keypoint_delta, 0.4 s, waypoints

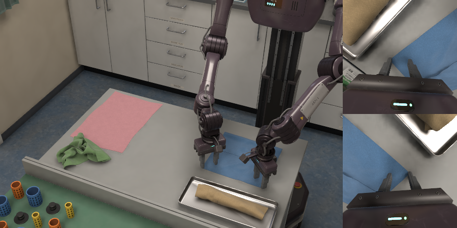R 129 1212 1228, 0 100 -2, -94 -1 -35, 44. L 312 1213 1135, -1 100 -1, -35 1 94, 44. Base. Camera 2069, -1 62 78, 100 1 0

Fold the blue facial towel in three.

R500504500 L500503500501500500501500500
